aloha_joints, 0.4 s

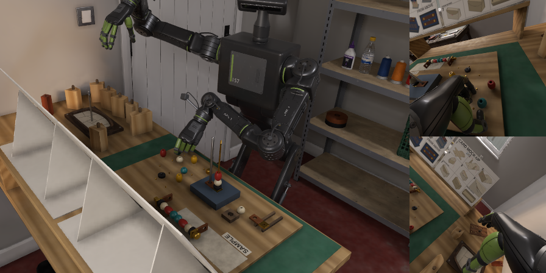R joints 122 71 -75 103 -89 101 -148, 417 -365 402, 0 0 -100, 100 0 0, 96, tips 15 -12 123, 21 106 124, 4 106 125, -13 107 122, -28 104 102. L joints 55 8 -84 114 15 -101 112, 393 -94 33, 10 -32 -94, -96 -27 -1, 23, tips 16 -20 106, 16 -74 108, 7 -43 74, -10 -40 66, -22 -40 59. Torso joints 426. Base. Camera 1345 712 817, -70 -51 -50, -61 79 5
[0.962, 0.135, -1.462, 1.984, 0.264, -1.767, 1.963, 0.24, 0.016, -0.020, 0.106, 0.016, -0.074, 0.108, 0.007, -0.043, 0.074, -0.010, -0.040, 0.066, -0.022, -0.040, 0.059, 2.131, 1.235, -1.302, 1.794, -1.558, 1.762, -2.586, 1.00, 0.015, -0.012, 0.123, 0.021, 0.106, 0.124, 0.004, 0.106, 0.125, -0.013, 0.107, 0.122, -0.028, 0.104, 0.102, 0.426, 0.000, 0.000, 0.000]

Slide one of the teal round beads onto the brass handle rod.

[0.934, 0.121, -1.488, 1.931, 0.226, -1.720, 1.969, 0.25, 0.016, -0.020, 0.106, 0.016, -0.074, 0.107, 0.007, -0.044, 0.073, -0.010, -0.041, 0.065, -0.021, -0.040, 0.059, 2.131, 1.235, -1.302, 1.794, -1.558, 1.762, -2.585, 1.00, 0.015, -0.012, 0.123, 0.021, 0.106, 0.124, 0.004, 0.106, 0.125, -0.013, 0.107, 0.122, -0.028, 0.104, 0.102, 0.426, 0.000, 0.000, 0.000]
